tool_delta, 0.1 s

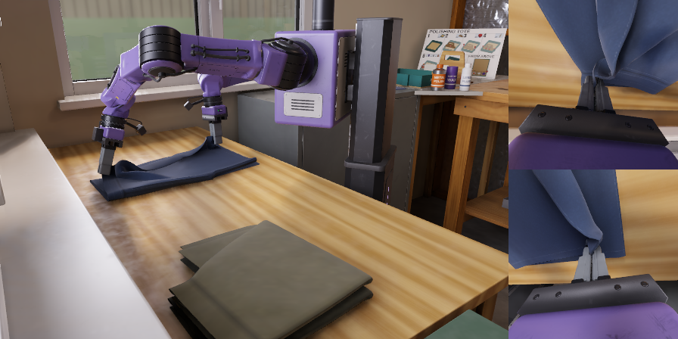R -138 371 1393, 7 99 -10, -54 13 83, 6. L -433 372 1093, -23 94 -27, 54 -11 -83, 8. Base. Camera 1188, -1 33 95, 100 2 0

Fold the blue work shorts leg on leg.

R496506496516500500501 L493500498488499504498
